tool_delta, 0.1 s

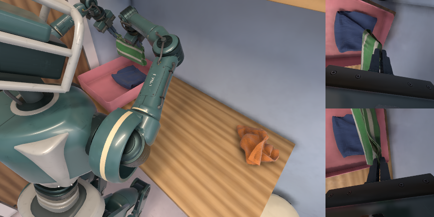R -116 428 876, 8 83 55, 54 -50 68, 4. L -262 429 989, 38 86 33, 54 -50 68, 4. Base. Camera 1475, 1 72 69, 100 -2 0

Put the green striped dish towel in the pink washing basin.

R500500500500500500498 L500500500500500500498 B502500501
